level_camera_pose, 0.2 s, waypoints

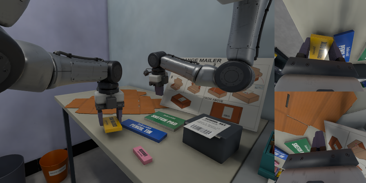R 118 176 716, 11 99 11, 69 -16 71, 0. L -96 217 473, 0 100 0, 93 0 36, 54. Base. Camera 260, 0 23 97, 100 -1 0
R530544429511599511569484571000 L476554368500600500593500536054 B500500500

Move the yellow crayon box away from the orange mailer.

L477558363501600500580499559051
